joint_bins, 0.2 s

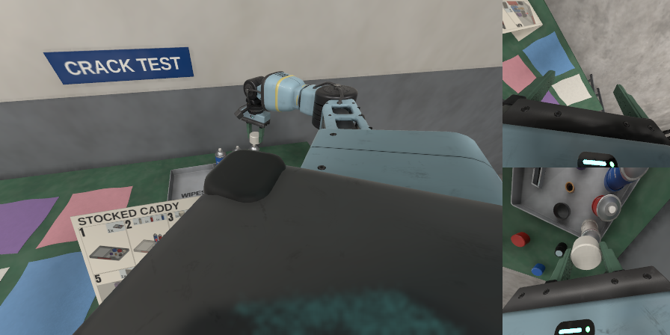R joints 85 83 -83 64 -89 84 -100, 359 -706 203, 0 0 -100, 99 -16 0, 49. L joints 113 34 -76 69 94 -116 37, 525 273 463, 0 0 -100, 0 100 0, 110. Torso joints 514. Base. Head -63 41. Camera 56 -75 646, 34 -67 -66, -89 -45 0

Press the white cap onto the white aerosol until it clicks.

124 120 127 114 130 123 122 90 128 128 128 128 128 128 128 255 128 128 128 128 128 128
